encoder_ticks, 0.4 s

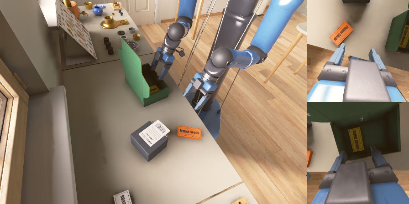R joints -30 -7 121 -16 -98 40, 422 -91 130, 36 -10 -93, -26 -97 0, 76. L joints -8 -11 124 2 -92 -5, 435 152 130, 36 -9 -93, -25 -97 0, 75. Torso joints 692. Base. Camera 933 376 710, -47 -44 -76, -72 69 5
1709,1974,3420,1871,934,2507,76,1953,1928,3463,2075,1004,1986,75,692,0,0,2048

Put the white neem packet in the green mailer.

1709,1975,3418,1871,934,2508,76,1955,1929,3461,2076,1004,1985,75,692,-4,53,1958
